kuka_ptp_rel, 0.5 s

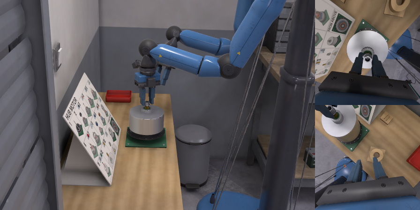R joints -7 -4 110 17 -87 139, 465 -105 182, 27 32 -91, 77 -64 0, 34. L joints -15 16 87 0 -103 128, 519 99 171, 0 0 -100, -92 -40 0, 28. Torso joints 832. Base. Camera 523 1634 838, -3 -91 -41, -100 2 3

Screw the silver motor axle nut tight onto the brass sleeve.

L: PTP_REL {A1 0.03, A2 0.09, A3 -0.23, A4 0.02, A5 0.10, A6 0.80}
L: GRIP(0.2)
